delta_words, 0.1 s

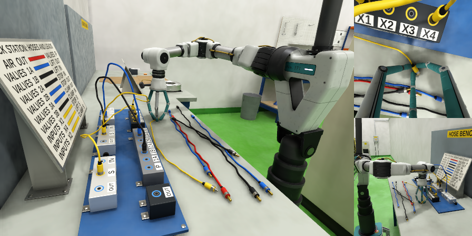R -77 342 901, 0 100 0, 1 0 100, 16, tips 0 -11 200, 14 9 200, -14 8 200. Base. Camera 354, 2 35 94, 100 -6 0

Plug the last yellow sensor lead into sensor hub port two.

R down 2 away 1 tipaway 0 close 16t500507497i486491495m513492495 B500500500
